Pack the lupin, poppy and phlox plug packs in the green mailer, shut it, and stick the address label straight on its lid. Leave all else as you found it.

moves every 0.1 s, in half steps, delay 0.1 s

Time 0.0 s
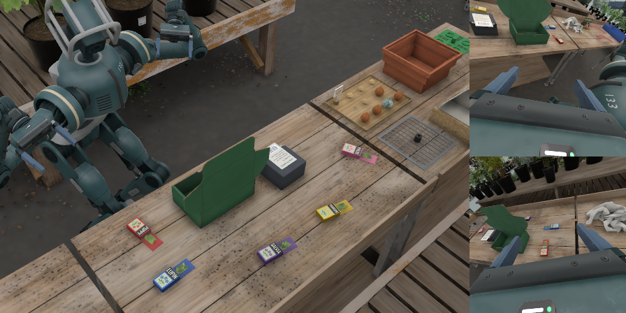C546 R381762502579536450445506417110e310811529 L446785659502544410401486492110e462828739

hold
R500496500 L500496500
R500482500e500482500 L500482500e500482500
R500466500e500466500 L500466500e500466500
R500452500e500452500 L500452500e502452501
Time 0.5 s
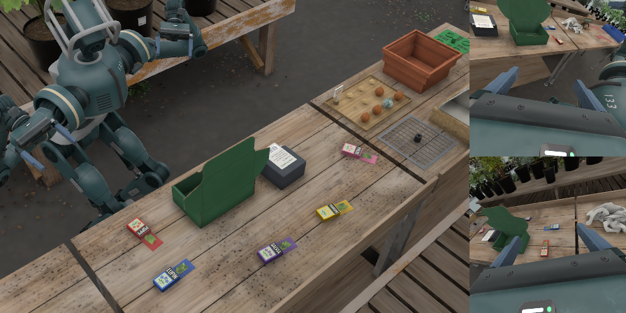C546 R381759502579536450445506417110e310810529 L446783659502544410401486492110e462826739

R500452500e500450500 L500452500e500450503
R500450500e500450500 L500450500e500450503
R500452500e500452500 L500452500e500452500
R500456500e500456500 L500456500e501456498
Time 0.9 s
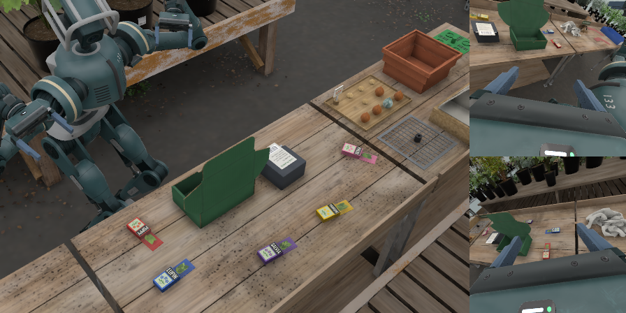C546 R381748502579536450445506417110e310799529 L446772659502544410401486491110e462815740

R500460500e500462500 L500460500e500462500
R500466500e500466500 L500466500e498468499
R500476500e502478501 L500476500e498480496
hold
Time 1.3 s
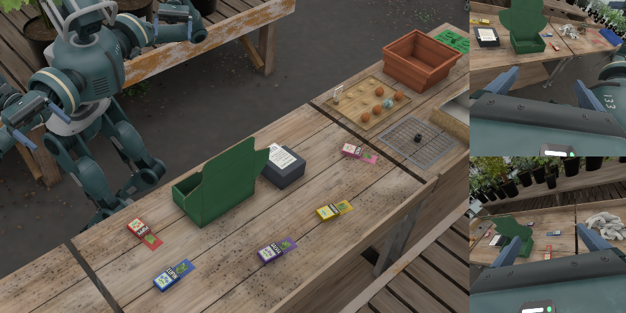C546 R381740502579536450445506417110e310790529 L446764659502544410401486492110e462806740

hold
hold
hold
hold
R500500500
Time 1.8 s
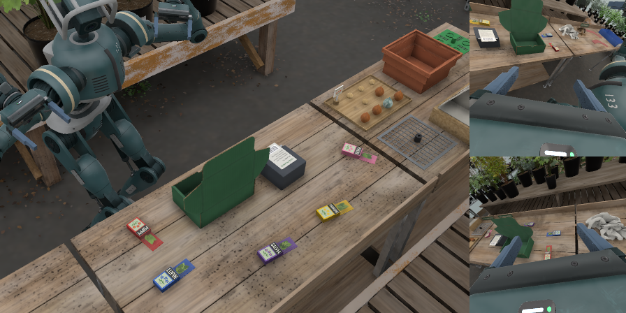C546 R381740502579536450445506417110e310789529 L446763659502544410401486492110e462806739

R502502501
R504504501502500501500
R508508499503498503500
R513512500503498503500
R516518503504498501500e507506498
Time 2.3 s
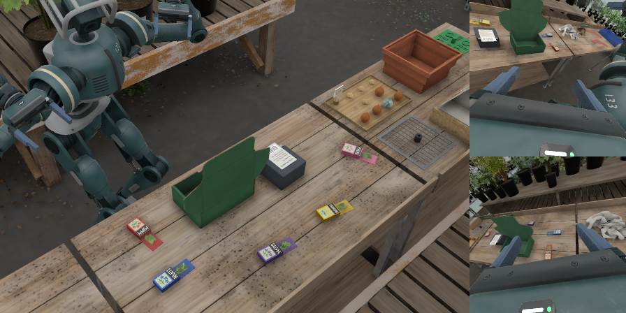C546 R382741502579538451445506417110e310789529 L446763659502544410401486492110e462806739

R520520503506498502500e508508496
R525522504507496503500e512506494
R528526507508496506500e512504494
R531530509508496506500e515504494
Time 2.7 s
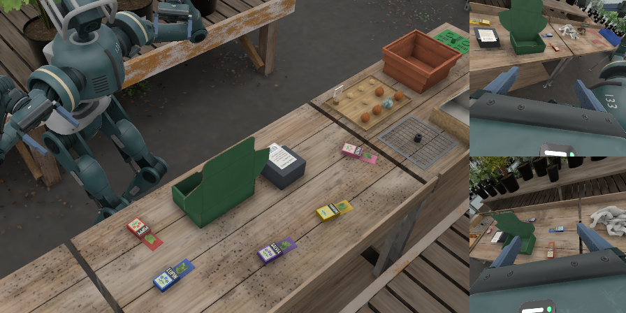C546 R387746503579542455447509416110e312790528 L446763659502544410401486491110e462806739

R535534510509494508500e512506494
R538536513511494506500e515506494
R539536516509494508500e515504494
R541538520508494509500e522504492
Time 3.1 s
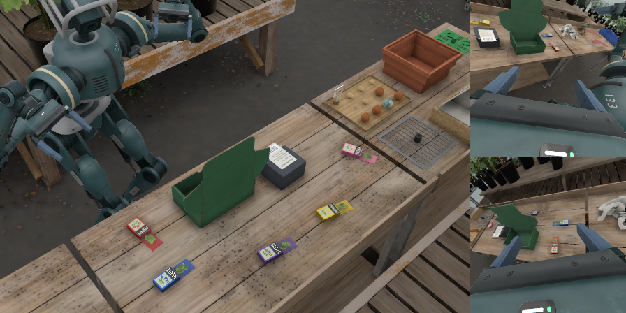C546 R394752505578548460449512415110e315791527 L446763659502544410401486492110e462806739

R544540522510492510500e522500492
R546540526510492510500e522500492
R546540529510492510500e522500492
R546540532508492512500e526500490
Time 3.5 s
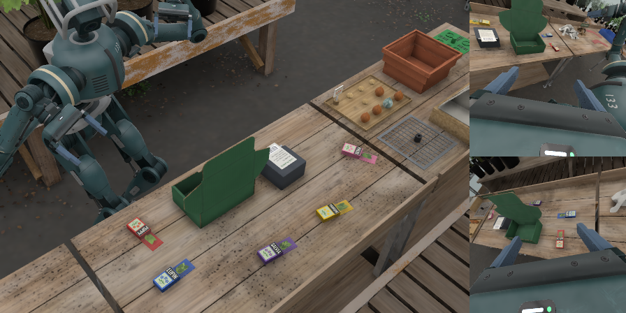C546 R404761510576557469453514413110e319792525 L446763659502544410401486491110e462805739

R545540534507492513500e526498490
R541540535506492512500e523494493 L500500500
R540540537506492512500e521494494
R537540537504492514500e521488494
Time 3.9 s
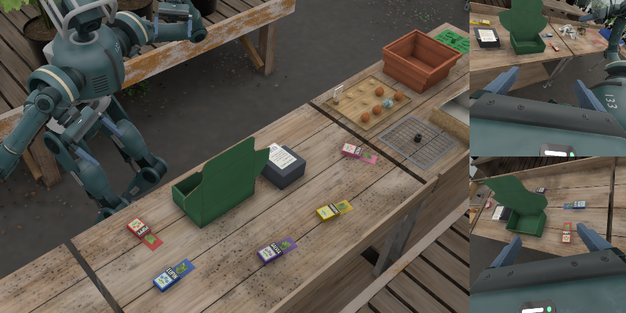C546 R413769517573564475457514411110e325791523 L446763659502544410401486491110e462805739

R534540538503492515500e523486493
R531536535503494515500e523484493
R525536533502494514500e519484495
R521534532500494513500e514484496
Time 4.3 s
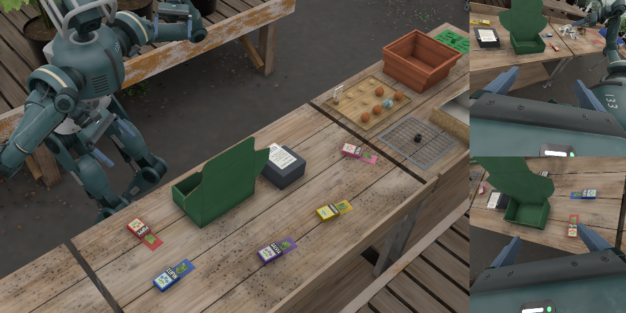C546 R421778526566573481460512409110e330788522 L446763659502544410401486491110e462806739

R517532529500496513500e514482496
R516530525500498513500e517482495
R511528522500498513500e514484496
R508526519498498512500e511484499 Le500502500
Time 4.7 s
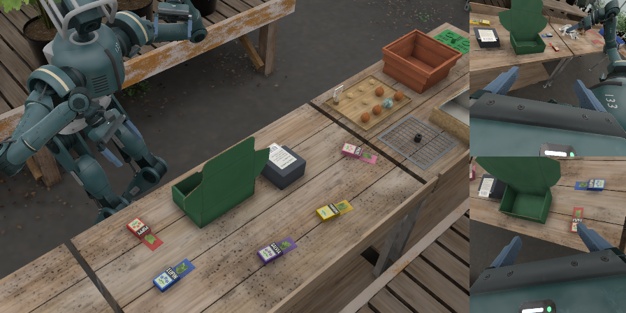C546 R424785531559579482462507408110e333784521 L446763659502544410401486491110e462805739

R505524517497498510500e507484501
R504522514497498510500e506486499
R504518511498500509500e508488499
R502514510499500507500e508492499
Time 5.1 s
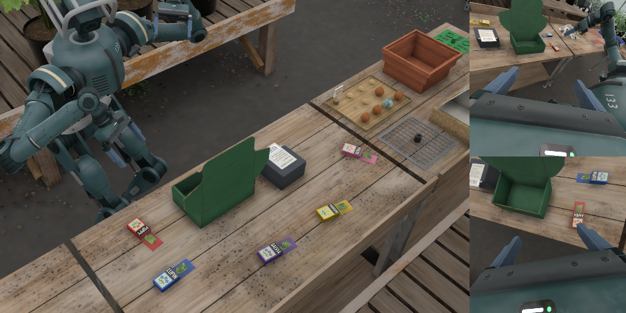C546 R426789535553583481462502407110e335781521 L446763659502544410401486492110e462806739

R501512506498500506500e503492500
R499510504499500504500e500492500
Re502494501
hold
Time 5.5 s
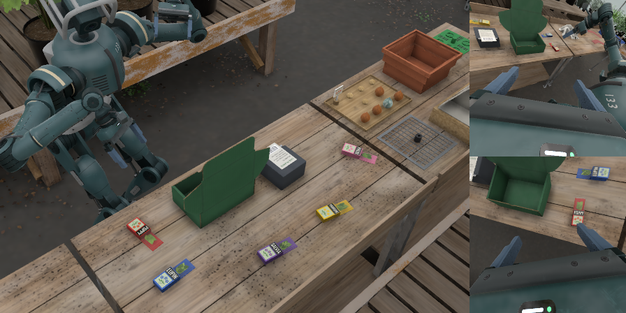C546 R426792536550585480462500407110e336779521 L446763659502544410401486492110e462805739

R500500500
hold
hold
B503500498
B511502490
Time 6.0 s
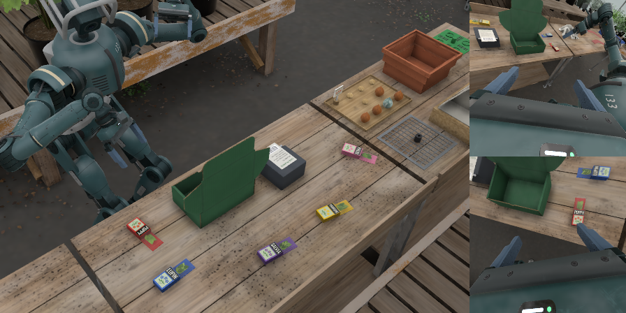C546 R426792536549585480462500407110e336779521 L446763659502544410401486492110e462805739

B524504477
B538506465
B550507456
B557507449
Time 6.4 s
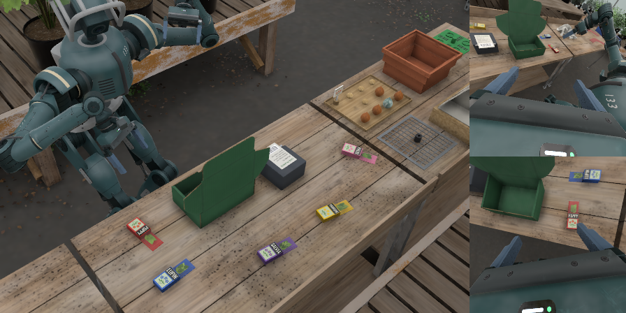C546 R427792530548585477457500410110e337779520 L455763651496544410401487497110e475805730

B561507444
B563507442
B560507445
B554507451
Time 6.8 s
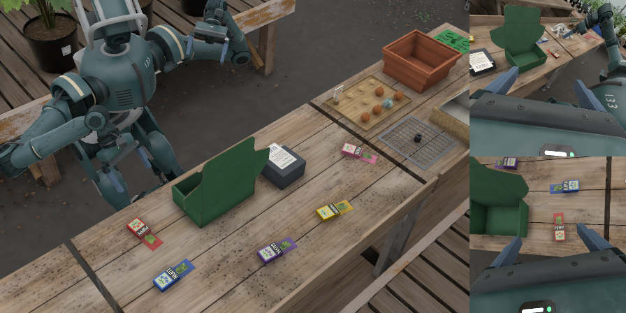C546 R430792507543585469441500419110e339779515 L480763622480544412402486515110e510805700

B545506459
B533505469
B520503481
hold
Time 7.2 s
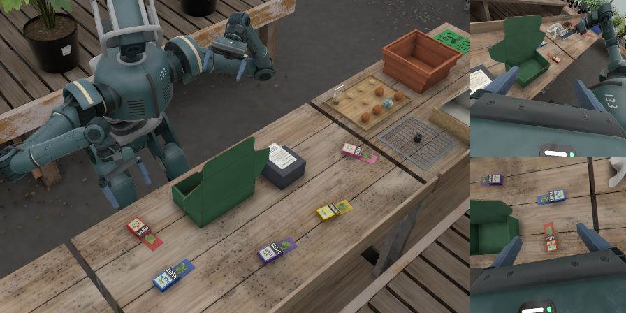C546 R430792494539585464432500426110e340779511 L492764601470544415405486526110e533805674

hold
hold
hold
hold
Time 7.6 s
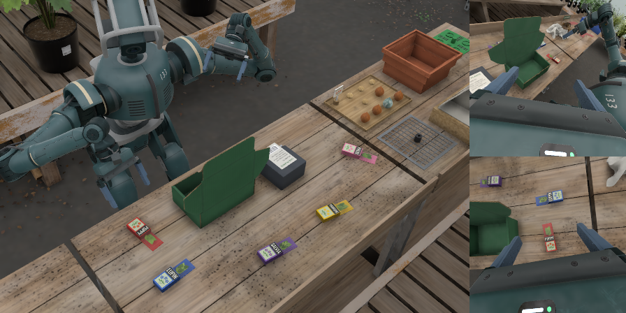C546 R429792494539585464432500427110e340779511 L492763601470544415405486527110e535805671

hold
hold
E504502
E524513
E552529
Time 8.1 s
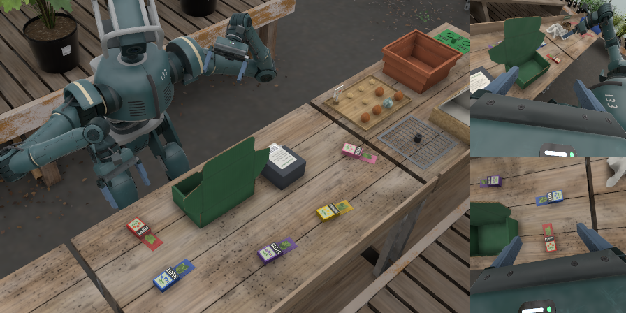C546 R429792493539585464432500427110e340779511 L492763601470544415405486527110e535805671

E576543
E582546
E564536
hold
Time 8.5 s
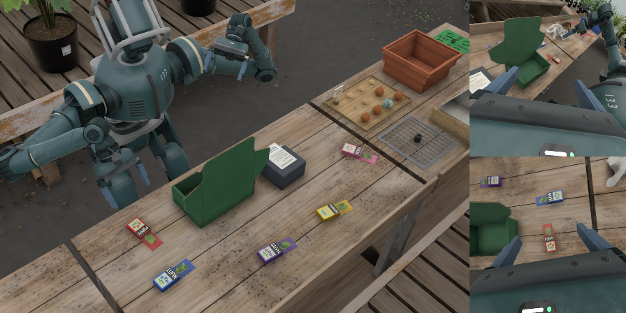C546 R429792493539585464432500427110e340779511 L492763601470544415405486527110e535805671

hold
hold
hold
hold
hold
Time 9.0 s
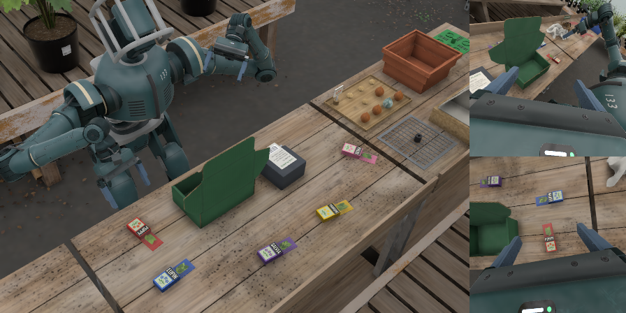C546 R429792493539585464432500427110e340779511 L492763601470544415405486527110e535805671

R500502500500500500484 L503502500
R498514506 L514508499502496501500
R495532512500500500467 L531516498504490501500
R489558522 L559528496509482502500
R485582529 L583540495511474502496
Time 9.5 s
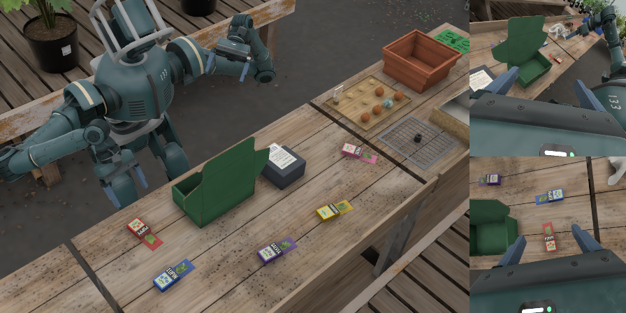C546 R429794494539585464432500427091e339780511 L494765601471544415404486525110e534807672

R484596534 L599548495513470503500
R485600532 L605552495514468502463
R491596526 L606554496516468503500
R494586519 L605552495516468503500
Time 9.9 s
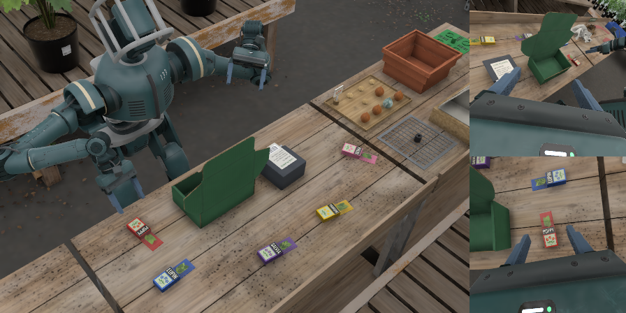C546 R426814501539585464432500427072e331784516 L515775600489552415402482502098e530814676

R498560511 L606552496514466502500
R500532506 L606550496514466502500
R502512501 L605550498514466502500e495500512
L605552498516466503500e499496507
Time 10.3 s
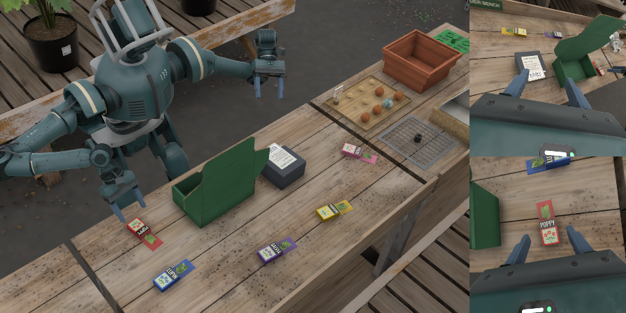C546 R425827504539585464432501427072e328786518 L534785599505560420404481480072e527816681

L605552498514468502500
L605550498514468502500
L605552498514466502500
L603550496514466502500
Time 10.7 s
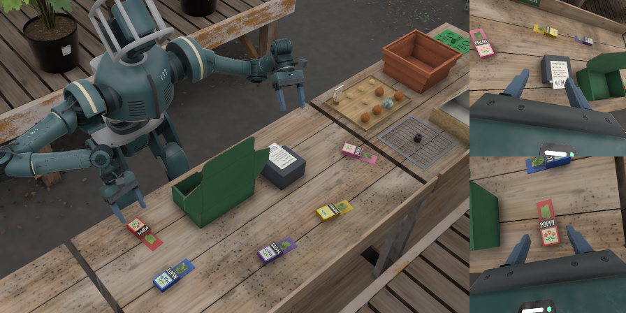C546 R425828504540585464432501427072e329786518 L556796598521569430411483457072e528815682

L603550496514468502500e514490475
L603552496513468503500e516496463
L602552495513466503500e517496456
L600552497514466502500e516496451
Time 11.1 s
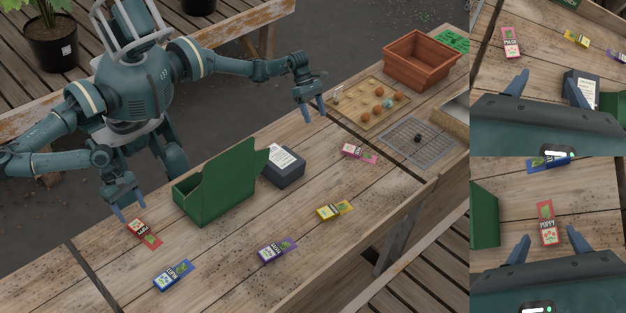C546 R425828504539585464432500427072e329786518 L581809598535577447426488433072e530813677

L600552497514468502500e515494442
L598554497514468502500e514494438
L590552496513470500500e513492432
L579546494513472500500e509488437
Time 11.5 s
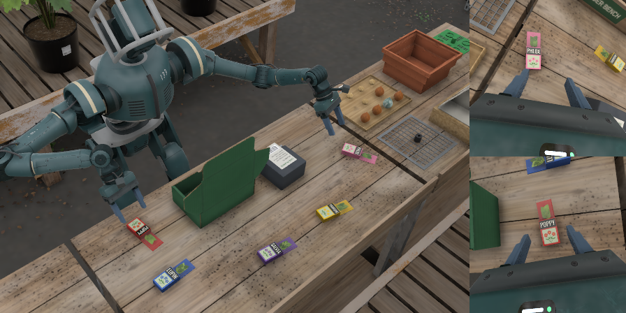C546 R425828504539585464432500427072e329786518 L602820598544583465445494417072e534811665

L556532496508480499500e508488451
L532516496504488498500
L514504496
hold
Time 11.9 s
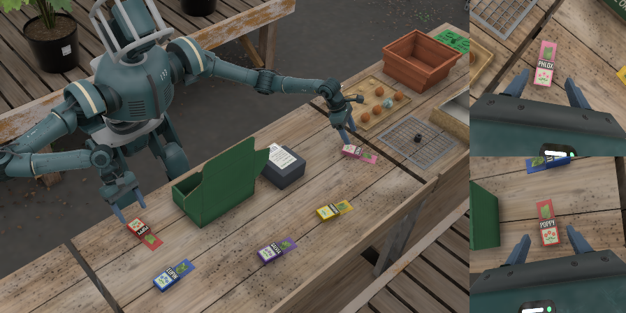C546 R425828504539585464432500427072e329786518 L614828598548585478458500409072e535809655

L501500498500500500500
hold
hold
R504512498 L504512498
R508526494 L510526498
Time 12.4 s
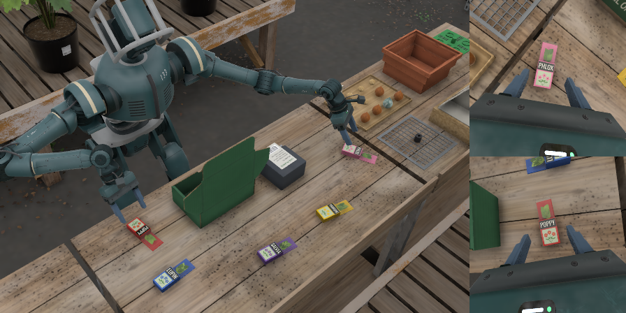C546 R425828504539585464432500427072e329786518 L615828597548585478458500409072e535809654

R516546487 L520546496
R521558481 L525560492
R521560481 L526562491
R517550483499498502500 L523554491
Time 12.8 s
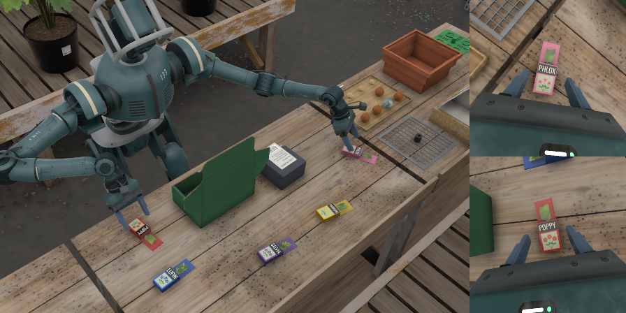C546 R429837502539585464432501426072e332789516 L619837597548585478458500409072e535810652

R513534488e516504490 L518536492
R509520492500500500500e511500494 L511520494
L505508497
R500502500
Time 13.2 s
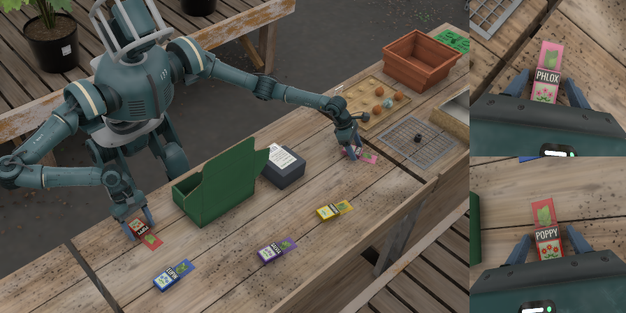C546 R431845499539585464433500426072e335791514 L623845595548585478458500409072e535811648

hold
R500500500500500500472 L500500500500500500472
hold
hold
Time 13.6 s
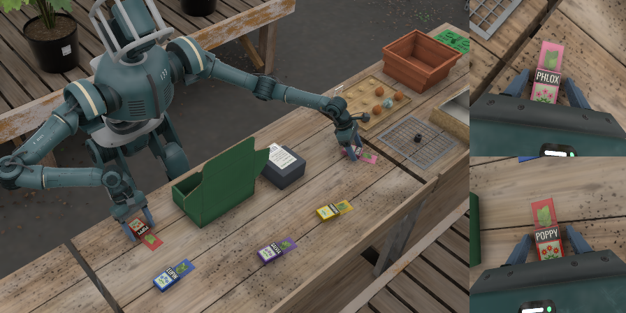C546 R432845499539585464433500426066e335791514 L623846595548585478458500409067e534811648

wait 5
L500498500
hold
hold
hold
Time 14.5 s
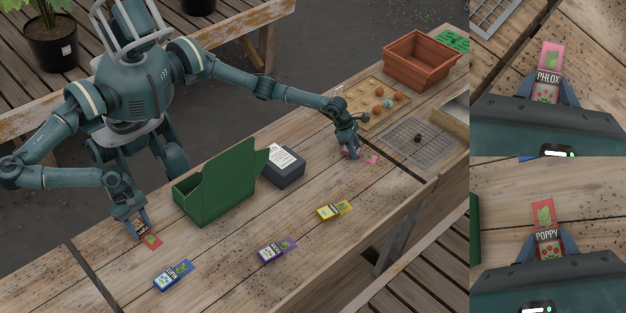C546 R432845499539585464433500426045e335791514 L623846595548585478458500409046e535810648

hold
hold
L500500503
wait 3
R499490502 L498490499
R499480502 L494480500
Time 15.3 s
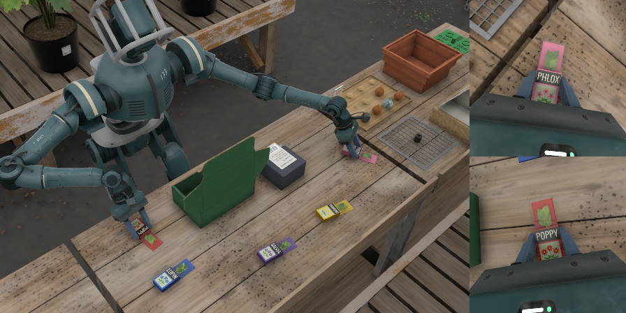C546 R432845499539585464433500426045e335791514 L623846595548585478458500409046e535810648

R502460510502500501500 L484464500500502500500
R510444519502502504500 L467452498502504501500
R528432535503504505500 L444444491503508503500
R543430548505506510500 L422446486505510504500
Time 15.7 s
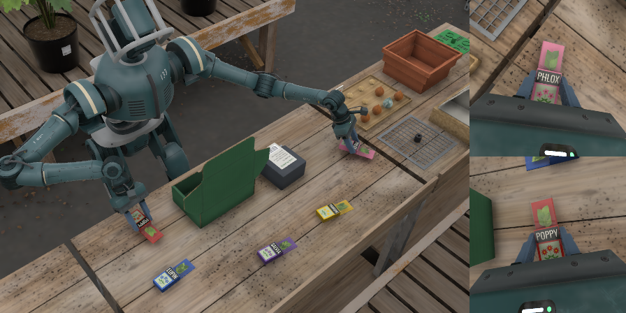C546 R432837501538586465432500427045e336790513 L619839595548585478457501410046e535810651

R557434557506506511500 L408454481506510505500e496514520
R567444557506506511500e622480460 L401460481506512505500
R574452558505506510500e634476470 L396466477506514505500
R578458559505508510500 L396466477506514505500e501498514
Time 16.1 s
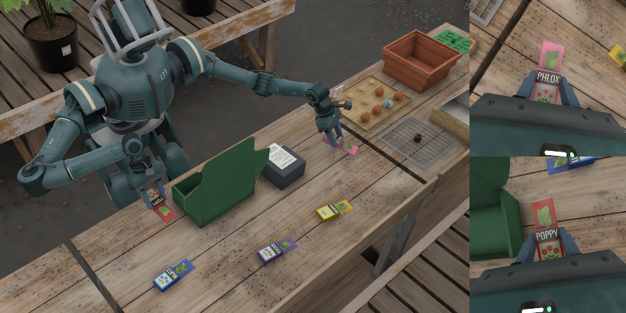C546 R446822513529590467429497430045e357788505 L598827590543587477449503414046e534812656

R584470556506508511500 L395472475506512505500e505488512
R589478553506506511500e630460509 L395474475506512505500e510474513
R587494543505504510500e612462517 L393478474506514505500e512464510
R580506529505504507500e592482521 L392480476508514507500e513458506
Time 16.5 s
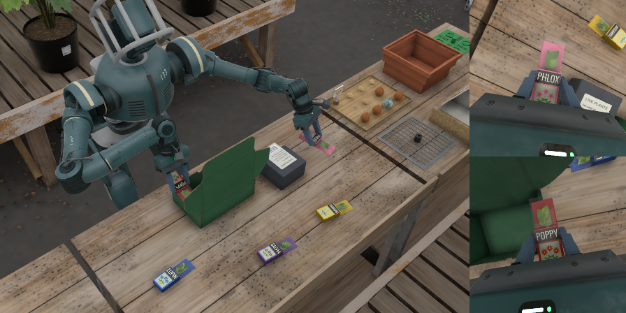C546 R464816525520593469425494434045e386782503 L576822585538590477441505419046e535810659

R556514514503504505500 L392482473508512507500e514456496
R533512505 L390484471506512505500e513456490
R513508500 L389488473506512505500e512458484
L389488473506514505500e509456471
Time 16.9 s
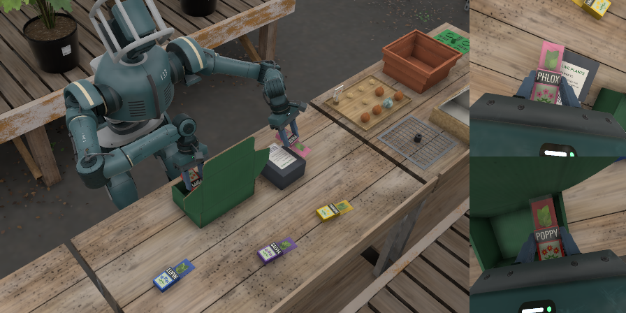C546 R474819528516594470424492435045e401780507 L553818580533592479434507425046e538802659

L390492471505514507500e509454468
L393496471505512507500e507452461
L403500475506512505500e504456456
L418500479505510504500e501460462
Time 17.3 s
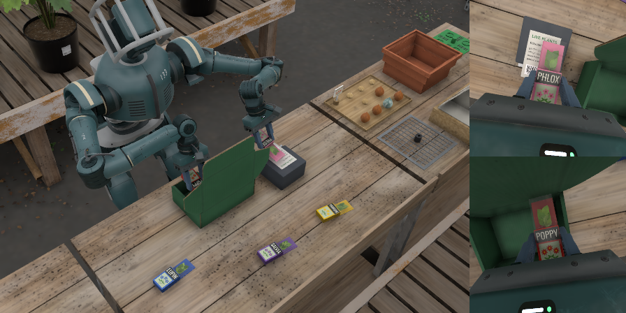C546 R474819528516594471424493435045e401780507 L530817574528594480427507432046e539792653

L445502487503506503500e499470473
L472500492e500482487
L491502498500502503500e500494497
hold
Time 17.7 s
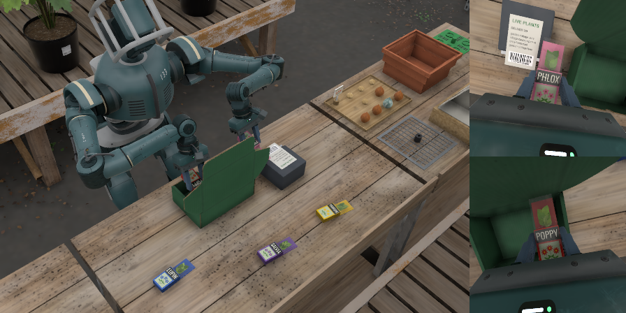C546 R474819528516594471424493435045e401780507 L520818572526595481424507435046e539786647

hold
hold
R503504500502500501500
R504512498
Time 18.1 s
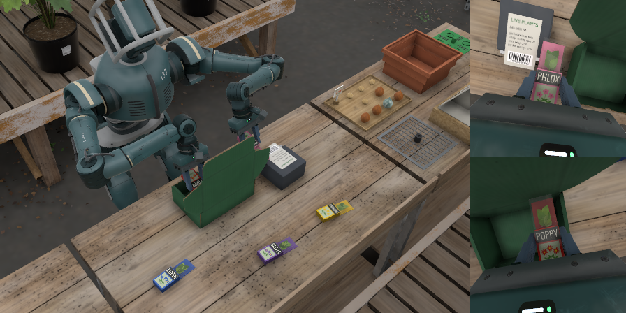C546 R474819528516594471424493435045e401780507 L520817572525595481424507435046e539786647

R504532498502498501500
R504552498502498501500
R503570500
R500578500
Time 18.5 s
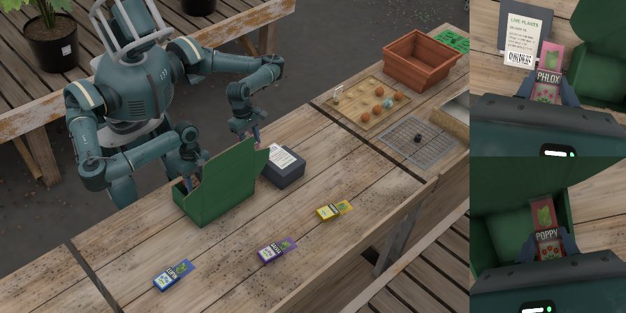C546 R475827528515595472425493434045e401783507 L520817572525595481424507435046e539786647

R500572500
R501558498500500500509
R501542498
R501526498
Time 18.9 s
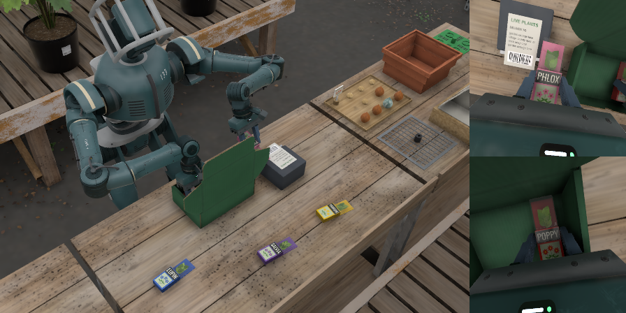C546 R475841527515595472425493434053e401791507 L520817572525595481424507435046e539786647

R501514498
hold
hold
R500496500
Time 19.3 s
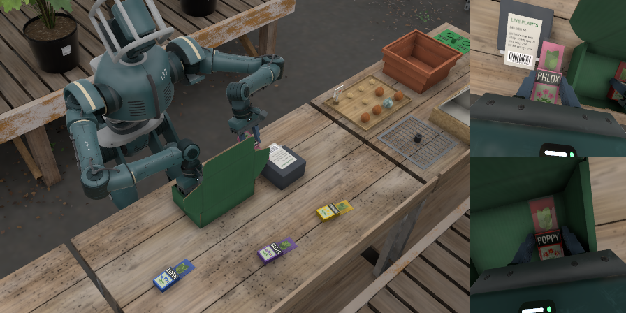C546 R476844527515595472425493434054e401793507 L520817572525595481424507435046e539786647

R499484502
R499470502 L498498499
R496444505 L488496492e499484489
R492420506500500500489 L473492482e498474472
